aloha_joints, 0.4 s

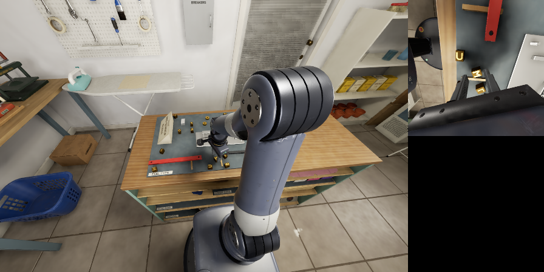R joints -6 23 110 0 46 -106, 398 37 56, 0 0 -100, 93 38 0, 38. Torso joints 512. Base. Head -6 49. Camera 19 145 655, 66 -7 -75, -11 -99 0
[-0.109, 0.407, 1.927, 0.001, 0.805, -1.849, 0.34, 0.512, 0.000, 0.000, 0.000, -0.111, 0.849]

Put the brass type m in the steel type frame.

[-0.110, 0.433, 1.933, 0.000, 0.773, -1.854, 0.34, 0.512, 0.000, 0.000, 0.000, -0.111, 0.849]
